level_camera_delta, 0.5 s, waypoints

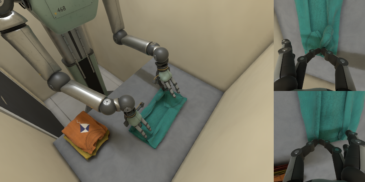R -16 732 263, 17 98 -9, 81 -19 -56, 0, tips 0 -13 146, 23 78 145, 0 4 148, -23 78 145. L 165 665 478, 21 95 -23, -68 31 66, 0, tips 0 14 145, 23 -86 142, 0 -3 147, -23 -80 144. Base. Camera 785, -1 82 57, 100 2 0

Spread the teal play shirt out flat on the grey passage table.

R512505492499500498500t500515493i500501500m500477487r500501500 L537528475504518495500t500493498i500496497m500510495r500500500 B500500500
